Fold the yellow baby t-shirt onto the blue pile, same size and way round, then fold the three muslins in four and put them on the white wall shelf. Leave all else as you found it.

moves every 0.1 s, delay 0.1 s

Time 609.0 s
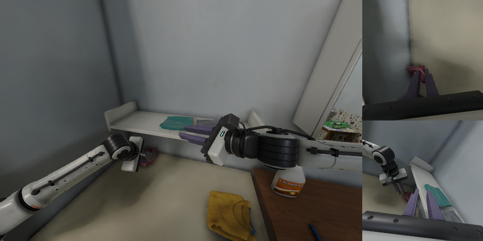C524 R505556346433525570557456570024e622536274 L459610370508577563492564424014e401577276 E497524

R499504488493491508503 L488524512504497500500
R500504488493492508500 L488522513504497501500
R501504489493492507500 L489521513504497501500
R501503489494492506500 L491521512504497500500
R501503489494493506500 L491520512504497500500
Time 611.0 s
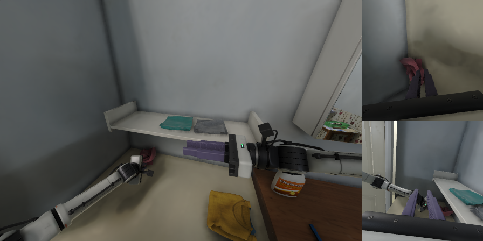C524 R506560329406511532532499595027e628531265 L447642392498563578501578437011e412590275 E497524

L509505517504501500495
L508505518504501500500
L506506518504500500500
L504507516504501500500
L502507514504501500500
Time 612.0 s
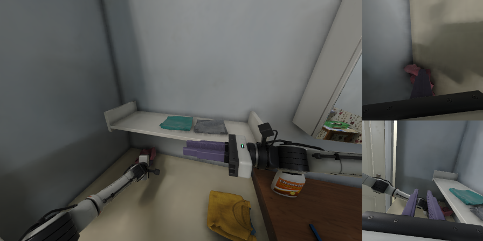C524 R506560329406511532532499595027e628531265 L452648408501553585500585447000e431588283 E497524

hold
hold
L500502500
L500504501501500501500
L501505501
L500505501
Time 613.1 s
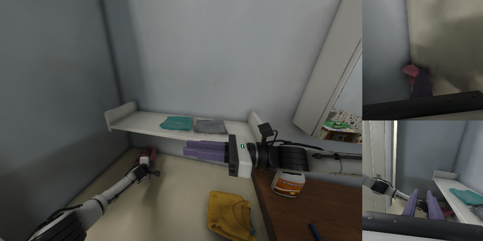C524 R506560329406511532532499595027e628531265 L452651409500552585499585448000e435588283 E497524

L500505500
L500501500500500500500
L499501499499500500500
hold
hold
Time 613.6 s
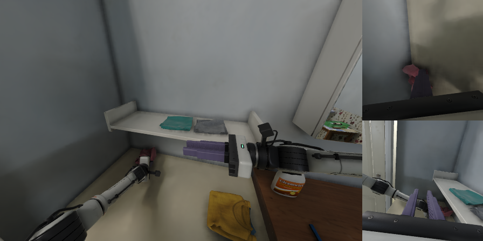C524 R506560329406511532532499595027e628531265 L453651409500552585499585448000e435588283 E497524

hold
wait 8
L499502499
L499503499
hold
L500503499
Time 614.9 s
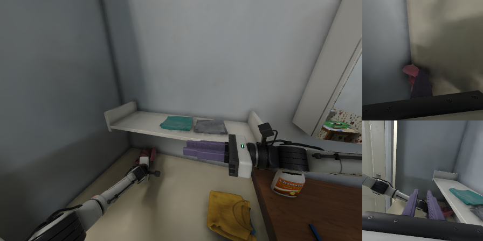C524 R506560329406511532532499595027e628531266 L452651409501552585499585448000e435588283 E497524

L501503497
L501503495
L502503494
L503503492
L504503491
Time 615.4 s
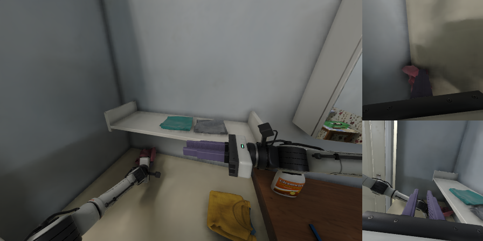C524 R506560329406511532532499595027e628531265 L453651407500552585499585448000e433590282 E497524

L505503489
L506503487
L506503486
L506503486
L506503485
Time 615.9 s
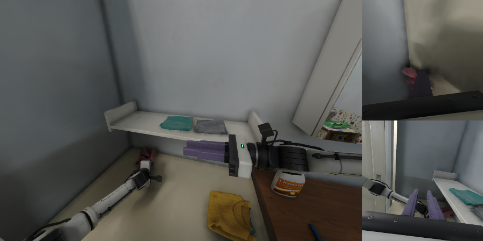C524 R506560329406511532532499595027e628531265 L456651401500552585499585448000e427594277 E497524

L507504485
L507504485
L507504485
L506504485
L505503486
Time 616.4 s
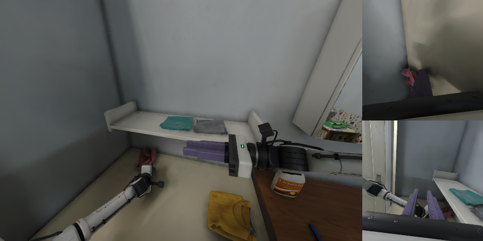C524 R506560329406511532532499595027e628531266 L459651393500552586499586448000e423599272 E497524

L504503490
hold
hold
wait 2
L501503498
L502503495
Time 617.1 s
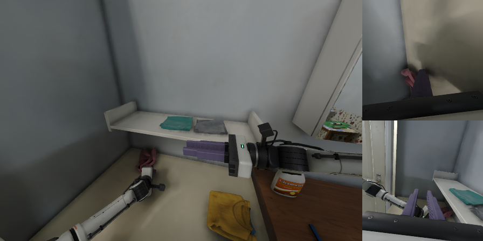C524 R506560329406511532532499595027e628531265 L461651390500552585499585448000e421600270 E497524

L503503492
L504503490
L505503487
L506503484
L507503482
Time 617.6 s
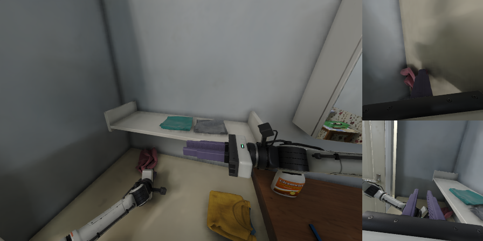C524 R506560329406511532532499595027e628531265 L463651384500552585499585448000e420602267 E497524

L507503481
L508502479
L509503478
L509503478
L508503478
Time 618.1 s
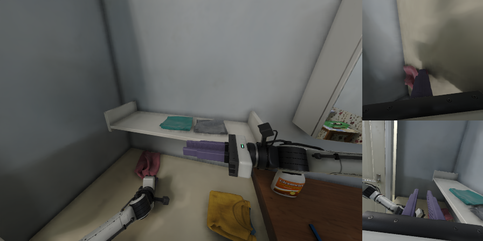C524 R506560329406511532532499595027e628531265 L467651374500552585499585448000e417606261 E497524

L508503477
L509503477
L510503478
L509503478
L509502477
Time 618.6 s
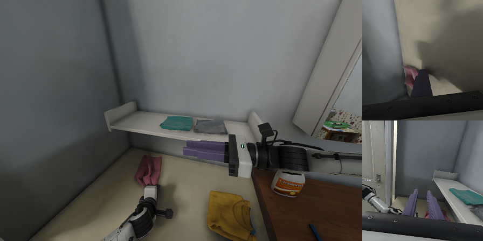C524 R506560329406511532532499595027e628531265 L472651362500552585499585448000e416609255 E497524

L509502477
L508503478
L508503479
L508502481
L507503482
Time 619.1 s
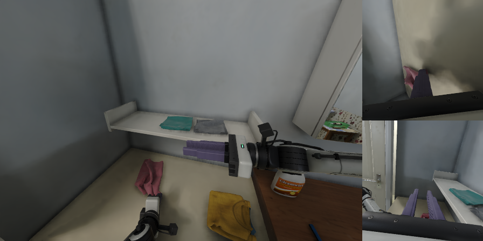C524 R506560329406511532532499595027e628531265 L476651351500552585499585448000e415612248 E497524

L506503484
L505503487
L504503490
L503503492
L502503494
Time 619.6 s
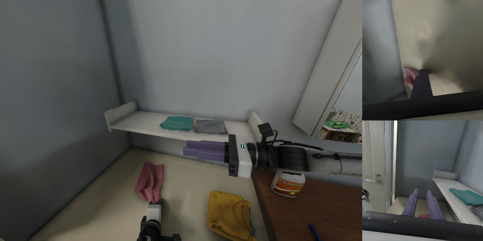C524 R506560329406511532532499595027e628531265 L479651344500552586499586448000e416614244 E497524

L502503497
hold
hold
L501495496495498499500
L502490493492497498500
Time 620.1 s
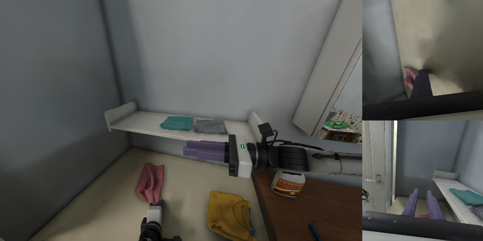C524 R506560329406511532532499595027e628531265 L479651342500553585499585447000e416615244 E497524

L503488495491497499500
L502491497490496499510
L501491498490495499508
L501492498490494499511
L501493498489494499500
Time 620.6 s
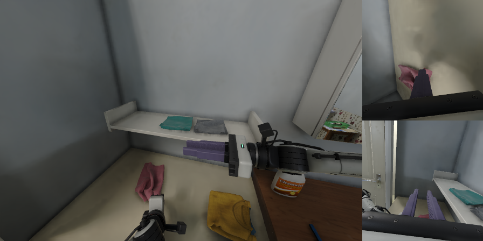C524 R506560329406511532532499595027e628531265 L480645339495567574506574433000e421614249 E497524

L501494498487494498508
L501494498486493498500
L501495498486493498515
L500498499486493498500
L500499499486493498500
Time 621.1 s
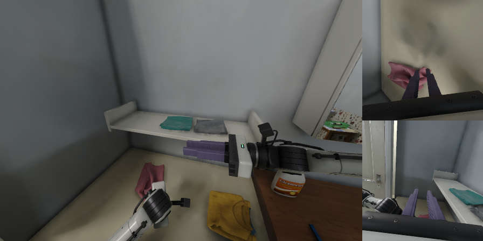C524 R506560329406511532532499595027e628531265 L481642338490584553518554418021e431612258 E497524

L501500499487492496500
L501501500487492495505
L500501501488493496500
L500500502489493496500
L500500502489493496500
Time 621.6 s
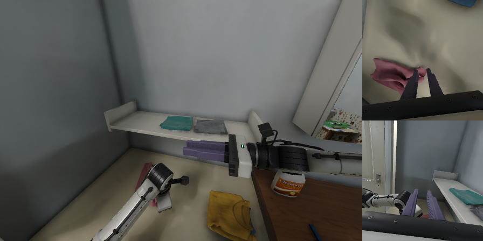C524 R506560329406511532532499595027e628531265 L481642338491595529533530411026e440607266 E497524

L500500502490494496504
L500500502491495496500
L500500502492495497500
L500500503493495497500
L500500503493496498500
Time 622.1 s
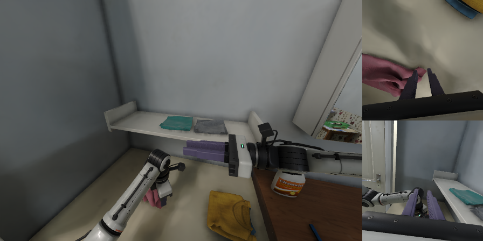C524 R506560329406511532532499595027e628531265 L481642339496599510545511411030e446602273 E497524

L499500501496498499500
hold
hold
hold
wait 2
E506509
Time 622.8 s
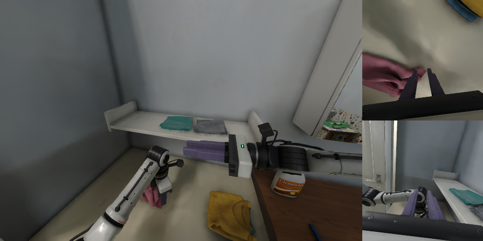C524 R506560329406511532532499595027e628531265 L481642340497600505547506412030e447599275 E497524

E522532
E540560
E551578
E549574
E533549
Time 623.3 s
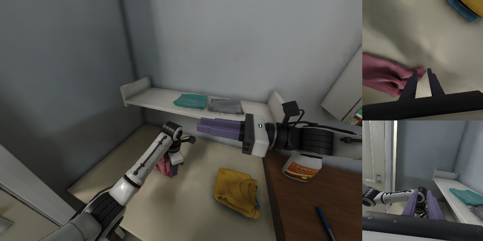C536 R520555329411511545545499589027e632527249 L497637343498600506535506406030e454594283 E505536

hold
hold
hold
hold
hold
hold
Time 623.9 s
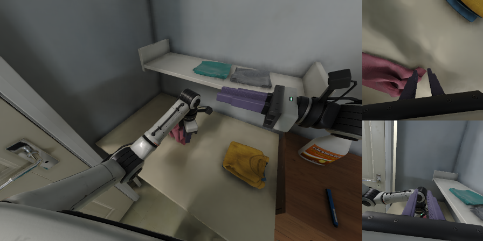C546 R532552328417511555555499584027e633523235 L510634344498600506523506403030e461591290 E512546

L498504500499498500500
L495507500499496500500
L494510499499495499500
L494512499499495499497
L496512500500496500500
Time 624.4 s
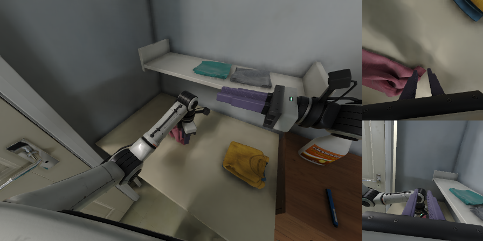C546 R532552328417511555555499584027e633523235 L508636344499600504528505404030e460592289 E512546

L499513500500497500497
L500512500500499500497
L500509500500500500500
hold
L500502500
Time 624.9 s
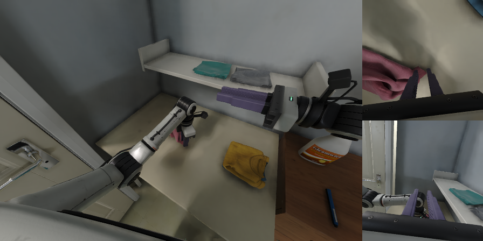C546 R532552328417511555555499583027e633523235 L507643344499600504533504406027e459594287 E512546

hold
hold
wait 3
L500501500
L500502500
hold
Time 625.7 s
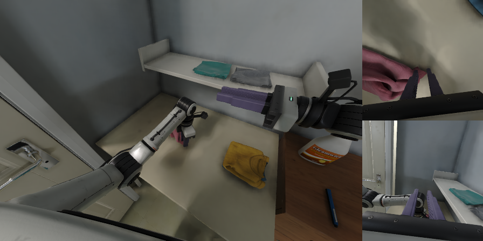C546 R532552328417511555555499583027e633523235 L508643344499600504533504406027e459594287 E512546

L500501500500500500497
L500502500
L500502500500500500493
hold
hold
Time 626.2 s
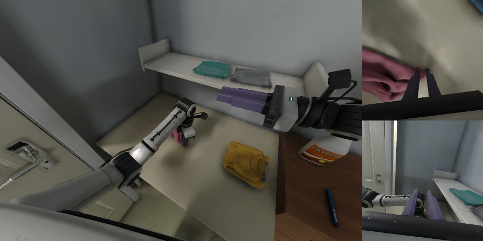C546 R532552328417511555555499583027e633523235 L508644344499600504532504406020e459594287 E512546

L500501500
L500502500500500500494
hold
L500503499
hold
L499503499499500500497
hold
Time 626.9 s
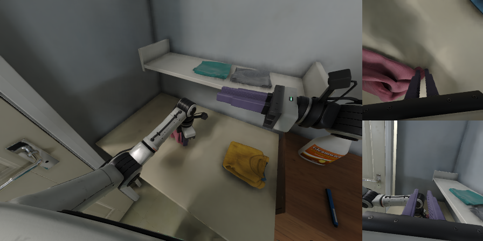C546 R532552328417511555555499584027e633523235 L508644344499600504532505406014e459594287 E512546

hold
hold
L500503499500500500494
L500503499500500500494
L500503499499500500500
hold
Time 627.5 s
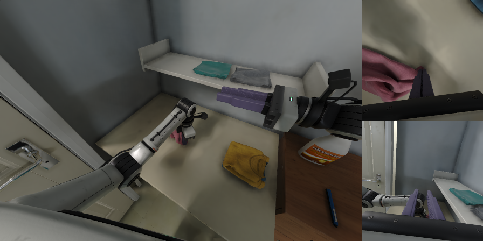C546 R532552328417511555555499583027e633523235 L508644344499600505532505406001e459594287 E512546

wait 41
L500504499
hold
L500503499
hold
hold
hold
hold
hold
hold
L500501500
L500501499
L500501499
L500500499
L500498500501500500500
L499495502503500501500
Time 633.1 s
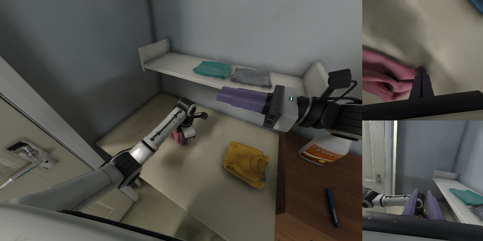C546 R532552328417511555555499583027e633523235 L508644344499600504532504405001e459594287 E512546

L499491503506501502500
L499488503508502502500
L498486504509502503495
L498484505510502503500
L498486505508503503500
